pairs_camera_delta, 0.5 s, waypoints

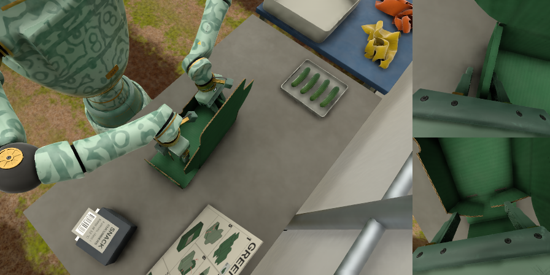R -106 39 762, -2 35 94, 81 56 -19, 91. L 55 -112 890, 41 52 75, -56 79 -25, 34. Base. Camera 813, 1 -36 -93

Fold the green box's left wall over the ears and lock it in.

R: position x=+0 y=+3 z=+3 rotation rx=-0.6 ry=+0.1 rz=+0.2 grip=+1 | L: position x=+9 y=+3 z=+14 rotation rx=+1.6 ry=+1.3 rz=-2.3 | base forward=+0 left=+0 turn_left=+0.0
